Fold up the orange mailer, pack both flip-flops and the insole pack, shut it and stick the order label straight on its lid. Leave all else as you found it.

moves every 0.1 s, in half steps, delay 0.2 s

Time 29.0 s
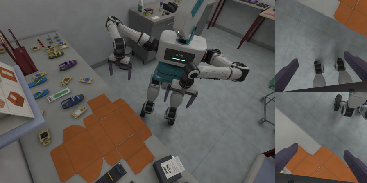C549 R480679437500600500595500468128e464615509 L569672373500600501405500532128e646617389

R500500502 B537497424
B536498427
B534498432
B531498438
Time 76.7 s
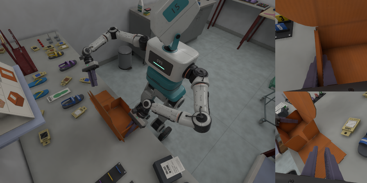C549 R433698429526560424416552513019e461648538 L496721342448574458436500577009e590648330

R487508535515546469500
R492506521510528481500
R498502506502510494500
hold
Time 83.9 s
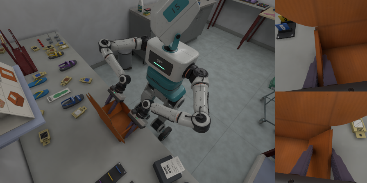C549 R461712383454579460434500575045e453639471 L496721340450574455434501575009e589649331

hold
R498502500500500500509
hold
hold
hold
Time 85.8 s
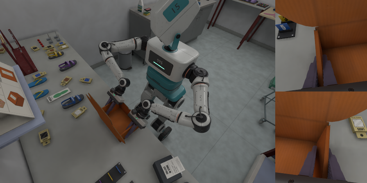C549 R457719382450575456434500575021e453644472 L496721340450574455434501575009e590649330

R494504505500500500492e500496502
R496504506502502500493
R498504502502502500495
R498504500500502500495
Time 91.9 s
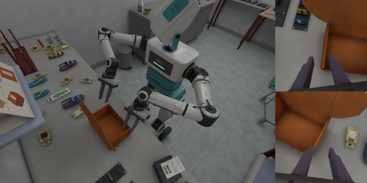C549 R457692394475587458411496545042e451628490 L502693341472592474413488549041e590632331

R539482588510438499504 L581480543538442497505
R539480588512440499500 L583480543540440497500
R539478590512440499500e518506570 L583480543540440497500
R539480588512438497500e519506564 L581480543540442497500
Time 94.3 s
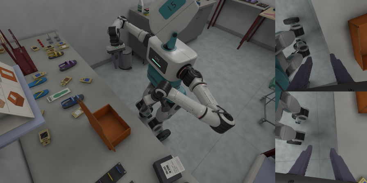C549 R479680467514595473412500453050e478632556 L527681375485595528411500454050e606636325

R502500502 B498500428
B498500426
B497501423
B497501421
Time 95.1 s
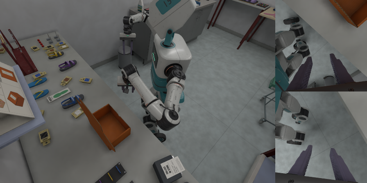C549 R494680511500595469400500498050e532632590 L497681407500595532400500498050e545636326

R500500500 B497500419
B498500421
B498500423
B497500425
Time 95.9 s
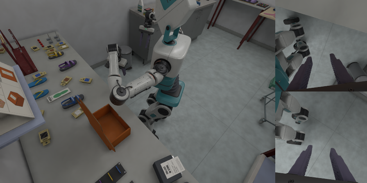C549 R530680544486595472410500544050e601632597 L483681451514595528411500545050e488636358

R500500500 B498500446
B499500452
L498500498 B499500459
B499500465
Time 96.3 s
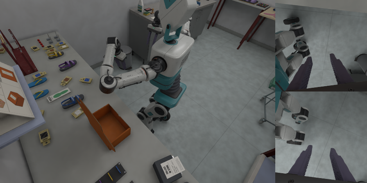C549 R546680552481595475420500560050e627632590 L484681468519595525420500560050e472636376

B499500471
B499500478
R498500500 B500500485
L500500498 B500500491
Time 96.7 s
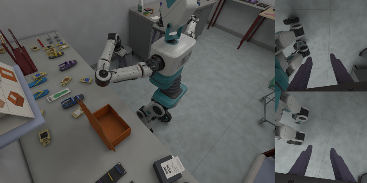C549 R556680555479595477426500568050e641632584 L485681478522595523427500568050e463636389

R498500500 B500500498
B501500505
B503500512
B504500517
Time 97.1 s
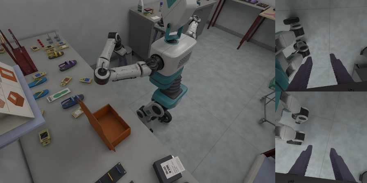C549 R558680555479595478428500569050e645632582 L486681479522595523428500569050e462636392

B506500523
B508500529
R498500500 B509500535
B510501540
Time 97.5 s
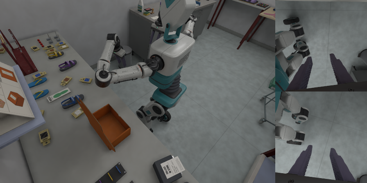C549 R550680555480595477424500564050e637632587 L483681475520595524424500565050e464636387

L500500498 B511501545
B513500550
B514500555
B515501559
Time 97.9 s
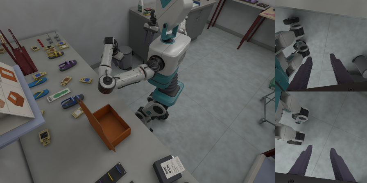C549 R534680553483595474416500554050e618632595 L478681465517595527416500554050e470636376

B516501564
R498500498 B517501568
B518501571
B519502573
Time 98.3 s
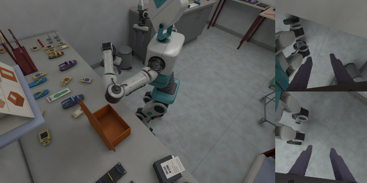C549 R512680546489595471407500537050e587632604 L474681449512595530407500537050e482636361

L500500498 B519502576
B520501578
B520501580
B521502582
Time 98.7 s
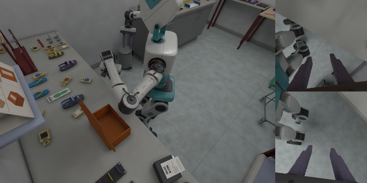C549 R487681533496595470401500515050e547632606 L472681429505595532401500515050e501636346

B521502583
B521501583
B521501583
B521502583
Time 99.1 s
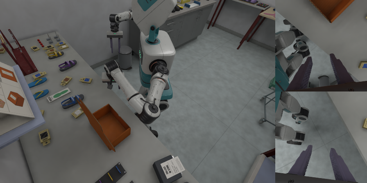C549 R464681511504595469401500489050e504632598 L476681408496595532401500490050e524636334

B521502582
B520502580
L500500500 B520501579
B519501577
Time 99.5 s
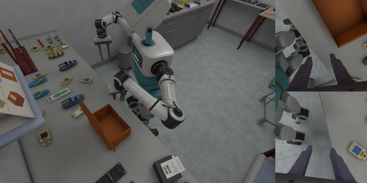C549 R447680485511595471407500464050e464632579 L485681388488595530406500465050e551636329

B519501574
B518501571
B517501568
B516501564
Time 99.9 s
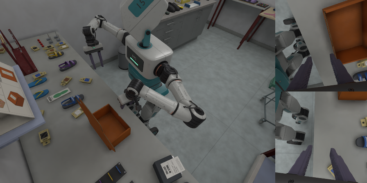C549 R438680458518595475418500443050e432632552 L497681372482595526417500444050e576636331

B515501559
B514501555
B513501551
B512501546
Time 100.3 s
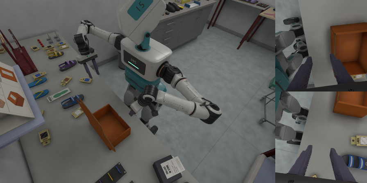C549 R435681434522595479430500428050e410632525 L510681362477595522430500429050e596636336

R500500502 B511500541
L498500500 B509500535
B507500530
B506500524
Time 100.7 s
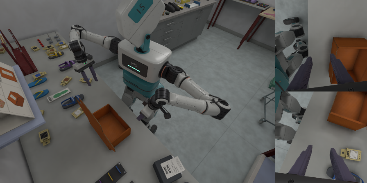C549 R436681417525595482441500419050e399632502 L521681356474595519440500420050e610636343

B505500518
L498500502 B503500512
R500500502
hold
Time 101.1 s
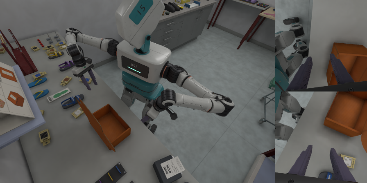C549 R438681409526595484447500415050e394632490 L526681353473595517446500416050e616636347

hold
hold
R494502501500504500505
R461512513496528500500
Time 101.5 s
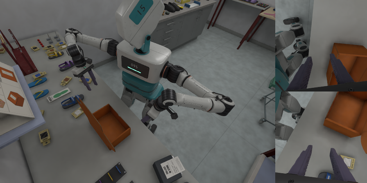C549 R438681409526595483447500415050e393632489 L526681354473595517446500416050e617636347

R426524526494556499509
R411530531492566499500
R409530530492568499507
R411530529494568499500
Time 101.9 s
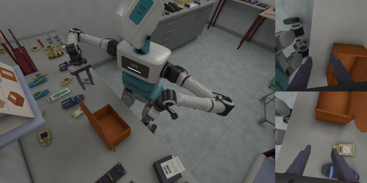C549 R427684413520594474425498434059e396636499 L526681354473595517446500416050e617636347

R409530530494568499504
R409530530494566499500
R409528530494566501505e536526547
R409528528494568501500
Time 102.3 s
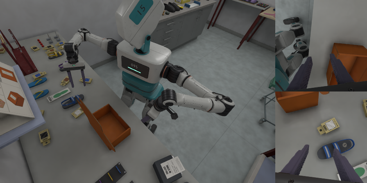C549 R407691420504592462402496480068e404644517 L526681354473595517446500416050e617636347

R409528528492568499504
R411530531492568499500
R411530531494566501505
R409530530494566501500
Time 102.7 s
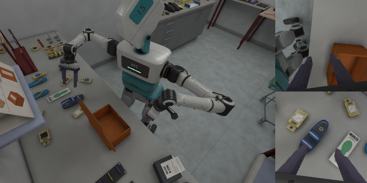C549 R386697427484590460405498532077e411648526 L526681354473595517446500416050e617636347

R415526527494562499500
R448516516496540500500e494502496
hold
hold
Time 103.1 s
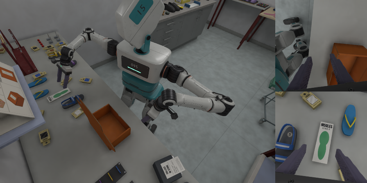C549 R368703433467589468430500572082e412648527 L526681354473595517446500416050e617636347

R502498500
R498504498500500500497
R491526491
R481550482
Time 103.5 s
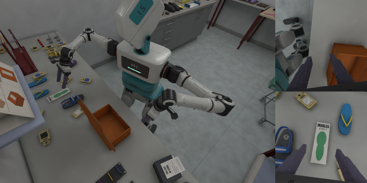C549 R367704433466588468432500573082e412648527 L526681354473595517446500416050e617636347

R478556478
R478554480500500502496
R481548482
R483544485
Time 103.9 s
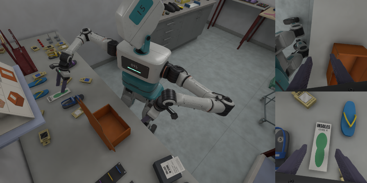C549 R363714429466588468432500573074e409647523 L526681354473595517446500416050e617636347

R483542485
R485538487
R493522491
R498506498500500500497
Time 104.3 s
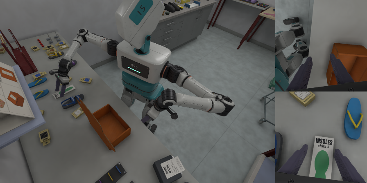C549 R359724426465588468432500573075e405645518 L526681354473595517446500416050e617636347

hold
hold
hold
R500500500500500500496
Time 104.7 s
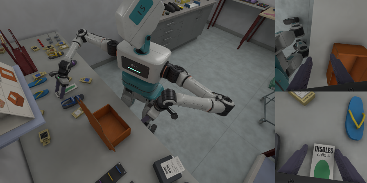C549 R359726425465588468432500573074e403645516 L526681354473595517446500416050e617636347

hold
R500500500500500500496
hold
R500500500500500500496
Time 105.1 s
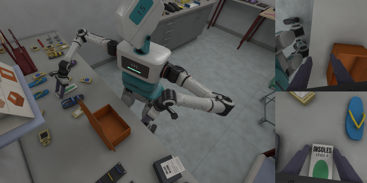C549 R359726425465588468432500573063e403645516 L526681354473595517446500416050e617636347

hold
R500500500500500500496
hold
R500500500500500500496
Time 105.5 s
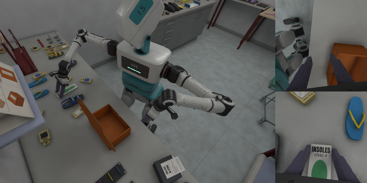C549 R359726425465588468432500573058e403645516 L526681354473595517446500416050e617636347

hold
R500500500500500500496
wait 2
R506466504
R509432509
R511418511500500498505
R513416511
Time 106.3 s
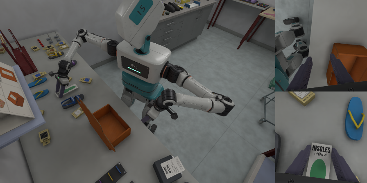C549 R359723426465588468432500573057e404645517 L526681354473595517446500416050e617636347

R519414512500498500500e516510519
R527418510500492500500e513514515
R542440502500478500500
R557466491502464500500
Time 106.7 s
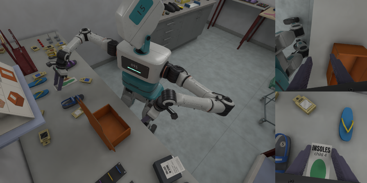C549 R362704428466588467432500573057e408646522 L526681354473595517446500416050e617636347

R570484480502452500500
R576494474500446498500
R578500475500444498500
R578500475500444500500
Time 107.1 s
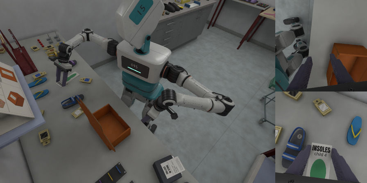C549 R374695426474588461415499553057e410648525 L526681354473595517446500416050e617636347

R581500473498444500500e495502492
R579500473500444498500e487502485
R579498473500444498500
R579498473500444500500
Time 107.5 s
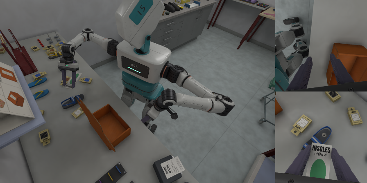C549 R392694420493588453401499513057e410648525 L526681354473595517446500416050e617636347

R579500473500448500500
R579498469500452498500
R579498465500458498500
R580500459500464498500
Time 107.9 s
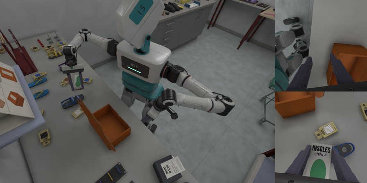C549 R410694414513588455404499471057e405646519 L526681354473595517446500416050e617636347

R580500453500470498500
R579500448500476498500
R579498444500484498500e473466411
R579498438500488498500e478462402
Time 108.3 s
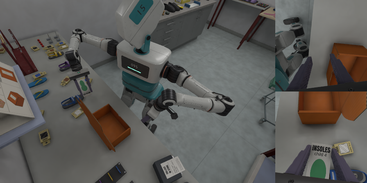C549 R427694405526588461416501445057e398640505 L526681354473595517446500416050e617636347

R580498436500492498500e485468396
R580500434500494498500
R578500434500494498500
R576500432500496496500
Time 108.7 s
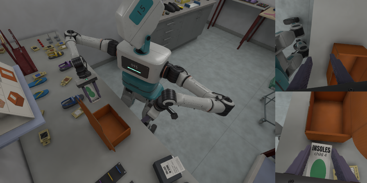C549 R445694391531589466423502437057e392633483 L526681354473595517446500416050e617636347

R572504430500498496500
R571504426500498496500e527484396
R569504424
R564506429500502498500
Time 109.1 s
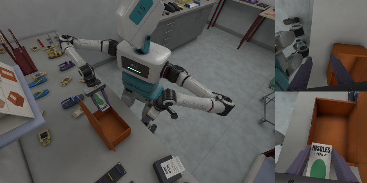C549 R462695376534588468425505434057e394629458 L526681354473595517446500416050e617636347

R538504457500502498500
R509500485
hold
hold
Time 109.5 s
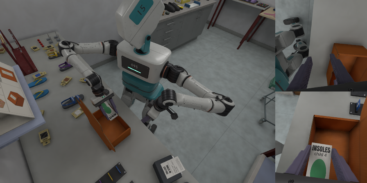C549 R475696362535588470426507433057e401627439 L526681353473595517446500416050e617636347

hold
R500500500
R502516496
R511546489
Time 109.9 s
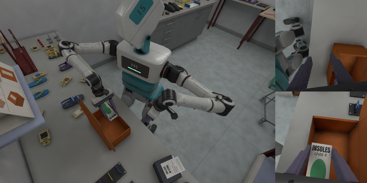C549 R475696362536588469426507434057e401627439 L526681354473595517446500416050e617636347

R511570487
R507578493e508530479
R502574500500500498505
R500566500
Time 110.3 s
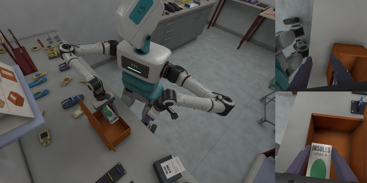C549 R477705360535588469426507434057e402631435 L526681354473595517446500416050e617636347

R498558500
R498550500
R500534500498502500510
R500522502500502500507
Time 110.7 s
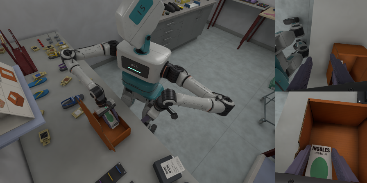C549 R477720360536588470426508433057e403638433 L526681354473595517446500416050e617636347

hold
hold
hold
hold
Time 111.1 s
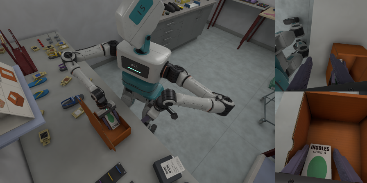C549 R477724360536588469425507434067e403641432 L526681354473595517446500416050e617636347

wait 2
R492466505
R483432511
R481420514e485456533
R481424516500500500504e489456531
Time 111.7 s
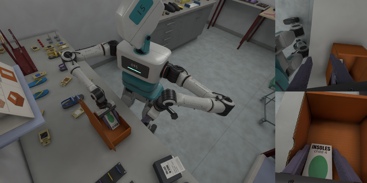C549 R476722361536588469425507434065e402639434 L526681354473595517446500416050e617636347

R476426524500500502500
R469430537500500502511
R455442554498500504500
R442454565498500504513
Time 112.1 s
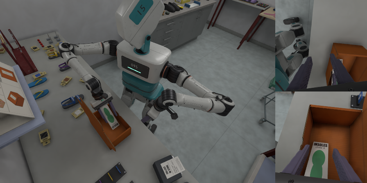C549 R471704365535588468425506434065e399630442 L526681354473595517446500416050e617636347

R432474569498502502500
R424492568500506502500
R420500569500506502500
R418502569500506502504e498526618
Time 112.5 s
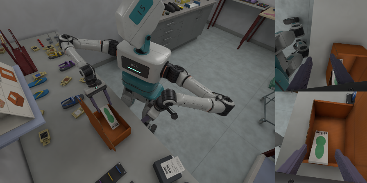C549 R459694378533588466424503435078e393628463 L526681354473595517446500416050e617636347

R416504569500508502500e510524613
R416504567500508502500
R412504563502512502500
R409504557502518502500
